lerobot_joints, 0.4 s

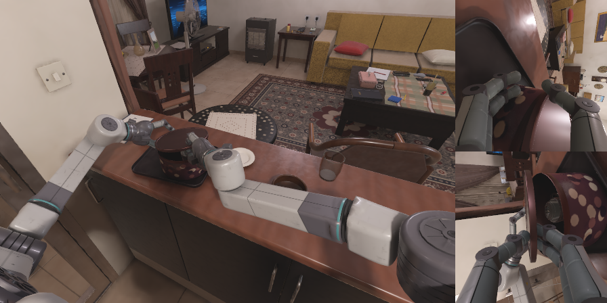R joints 81 -15 -109 64 1 -22 -88, 548 413 1071, 49 80 -34, -17 -29 -94, 0, tips 0 -10 146, 12 7 147, -12 6 147. L joints 10 50 13 73 -91 52 -65, 629 576 1010, 81 -26 -52, 43 -35 84, 30, tips 0 24 146, 12 -22 146, -12 -23 147. Torso joints 323. Camera 103 44 1513, 68 36 -64, 45 -89 -2
{"right_j1.pos": 81.0, "right_j2.pos": -15.0, "right_j3.pos": -108.6, "right_j4.pos": 64.2, "right_j5.pos": 1.2, "right_j6.pos": -22.1, "right_j7.pos": -87.9, "right_grip.pos": 0, "right_thumb_x.pos": 0.0, "right_thumb_y.pos": -9.8, "right_thumb_z.pos": 145.9, "right_index_x.pos": 11.5, "right_index_y.pos": 6.8, "right_index_z.pos": 147.2, "right_middle_x.pos": -11.5, "right_middle_y.pos": 6.5, "right_middle_z.pos": 147.0, "left_j1.pos": 9.6, "left_j2.pos": 50.1, "left_j3.pos": 12.9, "left_j4.pos": 73.1, "left_j5.pos": -90.8, "left_j6.pos": 51.8, "left_j7.pos": -64.7, "left_grip.pos": 23, "left_thumb_x.pos": 0.0, "left_thumb_y.pos": 24.0, "left_thumb_z.pos": 145.7, "left_index_x.pos": 11.5, "left_index_y.pos": -22.4, "left_index_z.pos": 146.2, "left_middle_x.pos": -11.5, "left_middle_y.pos": -22.9, "left_middle_z.pos": 146.6, "t1.pos": 323.4}

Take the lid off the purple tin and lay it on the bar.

{"right_j1.pos": 81.8, "right_j2.pos": -14.7, "right_j3.pos": -108.7, "right_j4.pos": 65.1, "right_j5.pos": 2.0, "right_j6.pos": -22.4, "right_j7.pos": -87.9, "right_grip.pos": 0, "right_thumb_x.pos": 0.0, "right_thumb_y.pos": 14.7, "right_thumb_z.pos": 130.4, "right_index_x.pos": 11.5, "right_index_y.pos": -13.7, "right_index_z.pos": 135.6, "right_middle_x.pos": -11.5, "right_middle_y.pos": -14.0, "right_middle_z.pos": 135.4, "left_j1.pos": 9.5, "left_j2.pos": 50.1, "left_j3.pos": 12.9, "left_j4.pos": 73.2, "left_j5.pos": -90.8, "left_j6.pos": 51.8, "left_j7.pos": -64.7, "left_grip.pos": 26, "left_thumb_x.pos": 0.0, "left_thumb_y.pos": 27.8, "left_thumb_z.pos": 145.2, "left_index_x.pos": 11.5, "left_index_y.pos": -25.5, "left_index_z.pos": 146.2, "left_middle_x.pos": -11.5, "left_middle_y.pos": -26.0, "left_middle_z.pos": 146.6, "t1.pos": 323.4}
